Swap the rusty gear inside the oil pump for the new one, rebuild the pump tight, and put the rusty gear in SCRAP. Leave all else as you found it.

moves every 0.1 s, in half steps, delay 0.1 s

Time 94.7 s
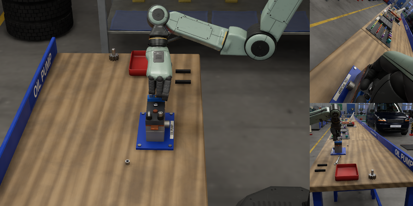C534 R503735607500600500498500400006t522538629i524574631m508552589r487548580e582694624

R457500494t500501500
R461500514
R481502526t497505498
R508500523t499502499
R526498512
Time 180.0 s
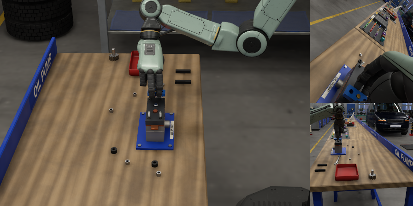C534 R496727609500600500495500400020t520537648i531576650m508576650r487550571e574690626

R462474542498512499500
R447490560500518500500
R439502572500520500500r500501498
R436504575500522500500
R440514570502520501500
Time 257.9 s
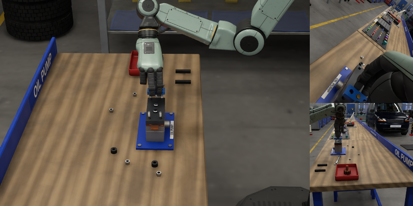C534 R496727609500600500501500400020t520536648i531575650m508575650r486551568e573690625

R500506500
R500506500
R500504500
hold
hold
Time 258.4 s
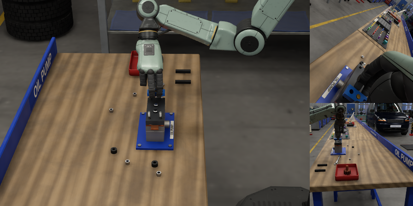C534 R496729609500600500501500400020t520536648i531575650m508575650r486551568e573690625

R500506500
R500514500
R500518500
R500518500
R500518500
R500516500
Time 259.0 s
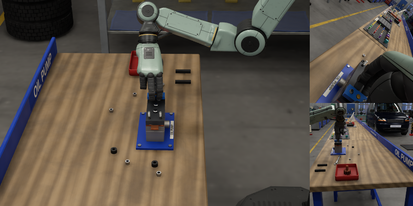C534 R496733609501600500501500400020t520536648i531575650m508575650r486551568e574690625

hold
hold
Rt500505499i500498500r500501500
Rt500502500i500499500m500499500
Rt500499500i500501500m500501500r500499500
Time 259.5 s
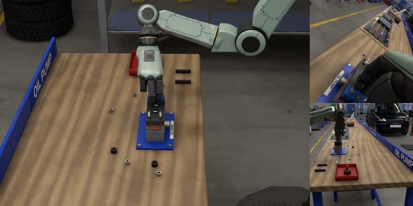C534 R496734609500600500501500400021t520535649i531575650m508575650r486552568e574690625

Rr500499500
Rt500499500i500501500m500501500
Ri500502500m500502500
R500502500t500498500i500503500m500503500
Ri500504500m500504500
hold
Rt501500500i500503501
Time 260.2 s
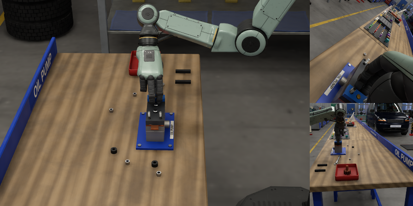C534 R496734609500600500501500400028t520532649i531579649m508579649r486551568e574690625

Rt500501500
R500496500i500503501m500501501
R500490500500502500500m500499500
R500482500500506500500i500500499m500501500r500499503
R501474498500506500500t500499500i500499500r500499506
R501466498500508500500r500499506
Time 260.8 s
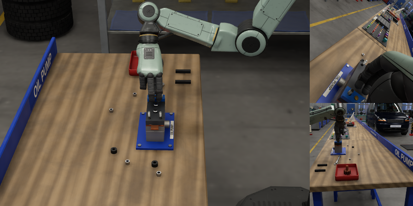C534 R496730609500600500497500400028t520533649i531580650m508580650r487550571e575691625

R500460500500510500500r500499507
R500464500500508500500r500499506
R500472500500506500500
R500486500r500500502
hold
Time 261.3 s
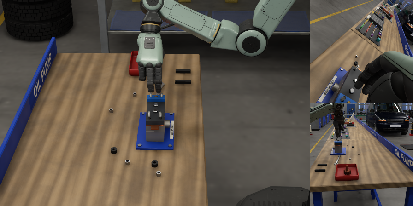C534 R497722609500600500491500400029t520532649i531580650m508580650r487548579e575691625

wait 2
Rt500495501i500507501m500496497
Rt499482503i497521503m499481483
Rt499467501i494534501m499475464
Rt500463498i490534497m499479453
Rt501473496i493523495m501492461
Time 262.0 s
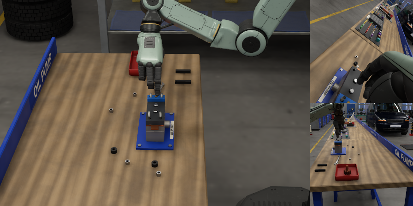C534 R496722609500600500491500400057t519507651i526609653m507557621r487548579e575691625

Ri495510497m501497481
Rm501499493
Rm500500497
R498500499t500506501i500499500
R490500490500504500500t500509501i500496501
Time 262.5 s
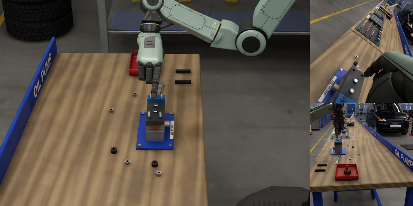C534 R496722609500600500491500400082t520487648i520625648m508552591r487548579e574690625

R479502478500508500500t500511501i500493502
R467506464500514500500t500511500i500491501
R455508453499518502500t500511500i500489500
R445510443499522502500t499511500i500490500
R438510436502524501500t500509497i500490500
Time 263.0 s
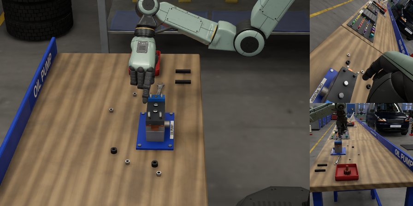C534 R488724600501600500479500402057t520505649i520611650m508552590r487548579e570689622

R436510432502526501500t500510490i500490496
R435510429499526502500t502511483i500489490
R435510429498526503500t501508485i501491485
R434512430499526504500t501505490i502492485
R440526437500524503500t501506496i502492491
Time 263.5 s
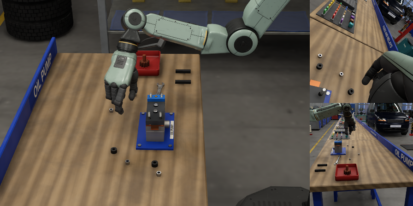C534 R470727581501600500456501410032t521522632i521593637m508552590r487548579e562684614

R450542447499520502500t501507498i502491496
R471564469498512503500t500508499i501490499
R491582491t500507500i501495500
R502584501500502503500t500497501i500499500m500500499
R500572503t501498499i501496499m500500497r500500498
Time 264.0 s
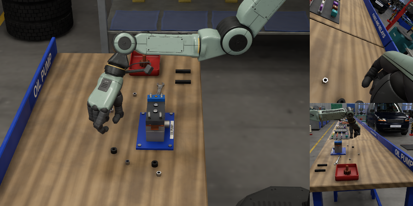C534 R461743572501600500446500416016t522532629i523581631m508552590r487548579e558681610

R500554500t500498500i500498500m500501500r500500501
R500538500t500504499i500499500m500500501r500500501
R502520501t500501500
Rt500502499i500498499m500500499r500500499
Rt500501500i499500500m501500500r501500500
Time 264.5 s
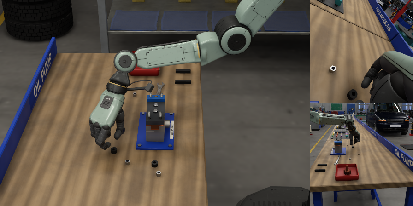C534 R461755572500600500445500416016t522531629i523579630m508552590r487548580e557680610

Rt500501500i500499500r500500501
R500502497t500502499i500498499m500500499r500500499
R501510491t500501500i500501500m499500500r499500500
R502520487
R503526490m500500501
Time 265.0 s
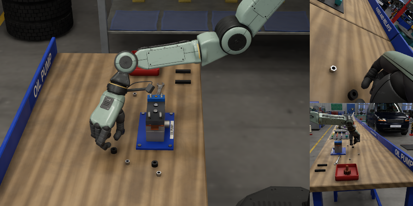C534 R461756571500600500445500416013t522533628i523579630m508552589r486548579e557680610

R501526496
R501522498
R500514500
R500506500
hold
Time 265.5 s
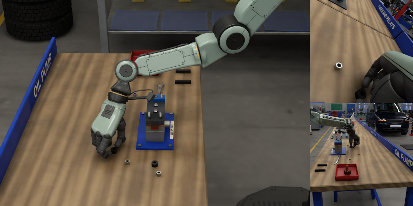C534 R462762570500600500445500416014t522533628i523580630m508552589r486548580e555679609

hold
Rt500503500i500497500
Rt500505500i501495500
hold
Ri501495500
Ri500495500
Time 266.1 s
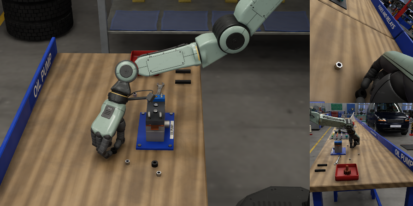C534 R462762570500600500445500416008t522537628i524576630m508552589r486548580e555679609

Rt500501500i500495500
Rt500498500i500500499
Rt500500499i500499499m500500497r500500497
Rm500500496
Rt500503499i500498500r500500496
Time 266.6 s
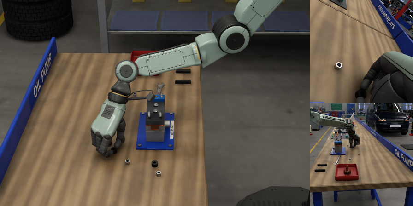C534 R462762570500600500445500416007t522536628i524572630m508552588r486548578e555679609

Rm500500496r500500497
Ri500498499r500501497
Ri500497499m500500497r500501497
R500498500
R500492500
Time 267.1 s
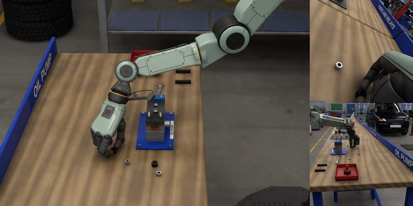C534 R462762570500600500445500416006t522537628i524572630m508552582r486549573e555679609

R500482500t500503499
R500472500
R500458500
R500444500
R500428500
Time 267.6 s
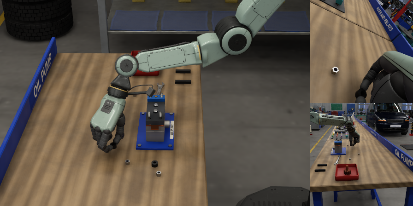C534 R462754570500600500445500416005t522538628i524571631m508552582r486549572e558681609

R500414500
R503410502
R509412504
R529430514
R559460528
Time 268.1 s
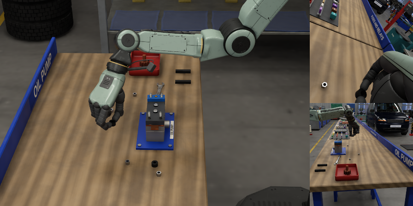C534 R463730570499600500445500416005t522538628i524571631m508552582r486549572e562684610

R579484537498502499500
R587494540498504499500
R581500539
R568508532501502498500
R550518523
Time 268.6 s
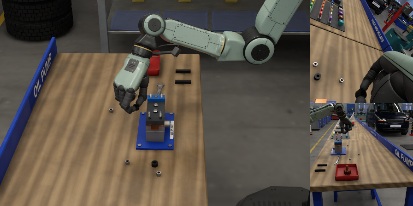C534 R484727580499600499443499418005t522538628i524571631m508552582r486549572e582694615

R528524513
R513520507
hold
R500504500
R500500500501500498500
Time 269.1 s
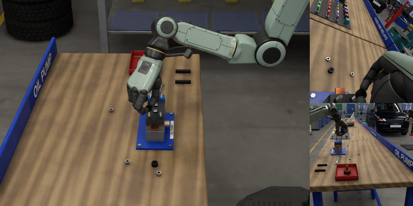C534 R490731583499600500443499418005t522538628i524571631m508552582r486549572e586695616

hold
hold
R500504500
R500506500
R500506500
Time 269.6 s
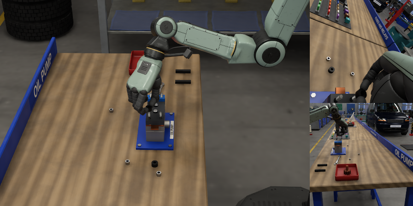C534 R490731583500600500443500418005t522538628i524571631m508552582r486549572e586695616

R500506500
R500506500
R500506500
R501506498
R501506498
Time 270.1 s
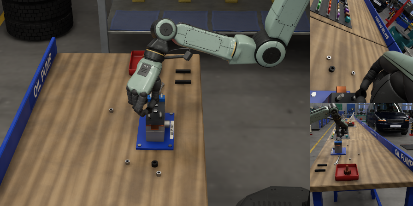C534 R490733583500600500443500418005t522538628i524571631m508552582r486549572e587695616

R500504500
hold
hold
R500506500
R500512500t501502500m500501499
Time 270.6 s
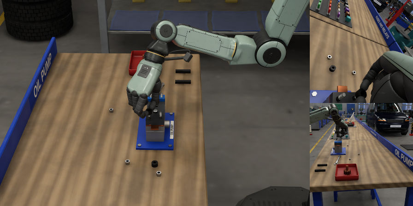C534 R490734583500600500443500418005t522538628i524571631m508552582r486549572e587695616

R500516500
R500516500
R502516501
R500514500
R500508500
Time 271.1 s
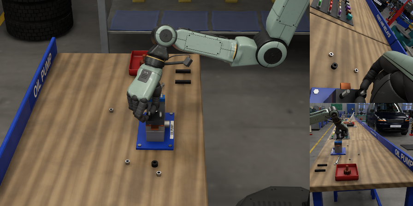C534 R490739583500600500443500418006t523537629i524571631m508553581r486549572e588696616

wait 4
R500502500
hold
hold
Rt500502500
Rt500501500i500499500
Rt500499500i500501500
hold
Rt500499500i500501500
R502502501t500498500i500501500
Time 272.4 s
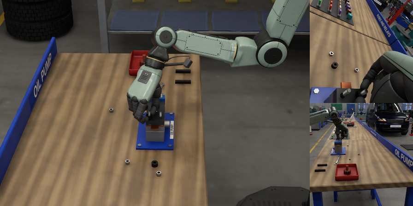C534 R490739583500600500443500418007t522537628i524573631m508553581r486549572e588696616

Rt500496501i499503500
Rt500493501i499508500m500500503r500500502
R500502500t500492502i499506500m500499505r500499505
Rt500493501m500499506r500499505
Rm500500505r500499504
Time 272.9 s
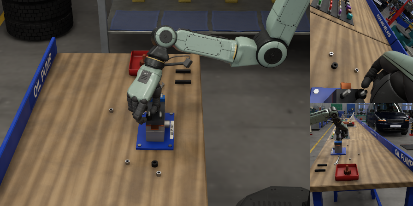C534 R490739583500600501443501418015t522532628i523580631m508552586r486548577e587696616

R502498501r500500503
R502488501m500500502
R500472503
R500458497499502502500t500502500
R505454476499512502500t500504500
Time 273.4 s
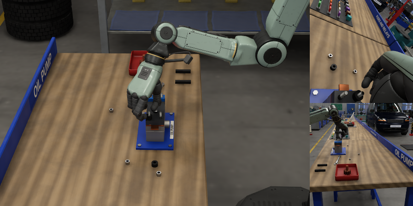C534 R490733583500600500442500418018t522529629i523580631m508552589r486548580e587696616

R508456451500524500500t500504500
R513476428500536500500
R516498413500544500500
R517514408500546500500
R516528413499544502500
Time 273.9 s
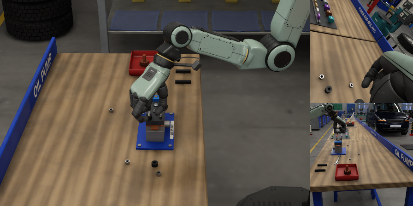C534 R493729563500600501418500443015t522532629i523580631m508552589r486548580e593697610

R511558444497530500500
R504584478
R500590497500502500500
R500582503
R502564501
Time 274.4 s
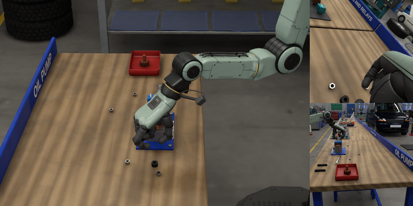C534 R495748555500600500411501454015t522532629i523580631m508552589r486548580e597698609

R502544501499500502500
R500522503
hold
hold
R500500500
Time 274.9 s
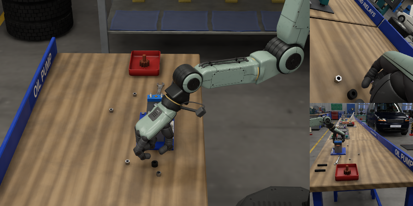C534 R495754555500600500411500454015t522532629i523580631m508552589r486548580e598698609

R500502497
R497510493
R495520486
R495526489
R499526494
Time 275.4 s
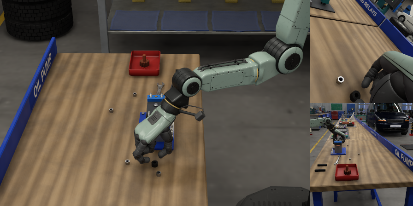C534 R494758553500600500411500454015t522532629i523580631m508552589r486548580e597697608

R501522498
R500516500
hold
R500502500
hold
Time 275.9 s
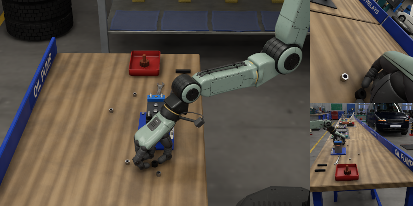C534 R494762553500600500411500454015t522532629i523580631m508552589r486548580e596697608

hold
Ri500498500
Rt500503500i501495500
Rt500504500
Rt500504500i501495500
Ri501495500
Rt499502500i500495500
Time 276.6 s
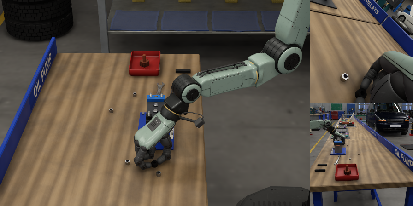C534 R494762553500600500411500454008t523536629i524574631m508552589r486548580e596697608

Rt500500499i499500500
Ri500499499m500500499r500500499
Rm500500497r500500497
Rt500502499i500497499m500500496r500500496
Ri500497499m500500496
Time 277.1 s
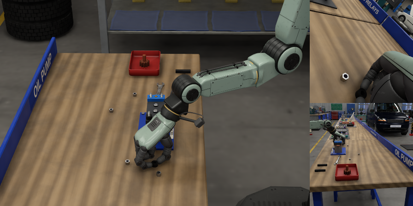C534 R494762553500600500411500454006t522537628i524572630m508552587r486549577e596697608

Rm500500496r500500497
Rt500502499m500500497r500501497
Rm500500497
R500494500r500501498
R500488500t500502500
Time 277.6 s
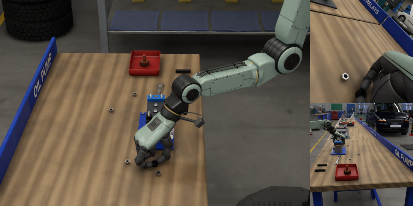C534 R494762553500600500411500454006t522537628i524571630m508552581r486550573e596697608

R500478500
R502470501
R500454500
R500438500
R500424500
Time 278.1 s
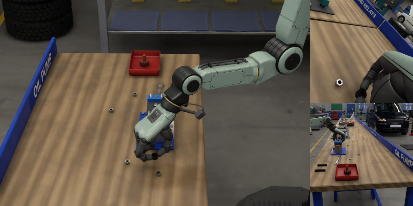C534 R494751553499600500411499454006t522537629i524571630m508552581r486550572e597697608

R500414500
R499410504501498498500
R501414513501494498500
R505438541500480500500
R510466571500466500500
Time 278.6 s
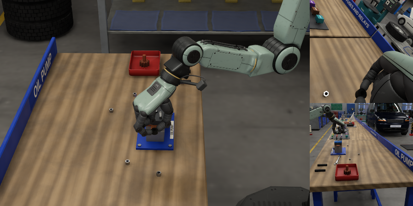C534 R495729557499600500414499448006t522537629i524571630m508552581r486550572e595697608

R514486589500458497500
R513494591500456497500
R513504581501460498500
R511510567501468498500
R507518545501478498500
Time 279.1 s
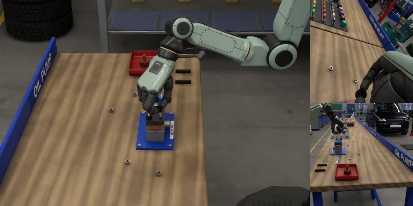C534 R499728579500600500439500421006t522537629i524571630m508552581r486550572e595697615

R504524522
R501518508501496498500
hold
hold
hold
